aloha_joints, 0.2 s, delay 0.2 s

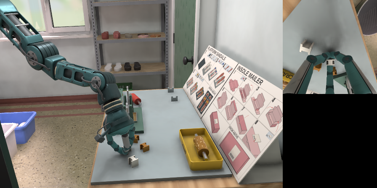R joints 29 42 41 -16 -50 -137, 580 -277 934, 9 14 -99, -47 88 9, 15, tips 0 -6 153, 6 4 154, -29 17 152. Torso joints 828. Base. Camera 656 -984 1413, -1 93 -37, 100 0 -4
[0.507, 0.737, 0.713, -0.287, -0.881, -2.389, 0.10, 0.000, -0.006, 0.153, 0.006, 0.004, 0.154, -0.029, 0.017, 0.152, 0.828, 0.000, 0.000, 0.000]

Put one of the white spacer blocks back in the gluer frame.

[0.482, 0.725, 0.895, -0.237, -1.036, -2.480, 0.00, 0.000, 0.005, 0.148, -0.008, -0.005, 0.145, -0.019, 0.011, 0.149, 0.828, 0.000, 0.000, 0.000]
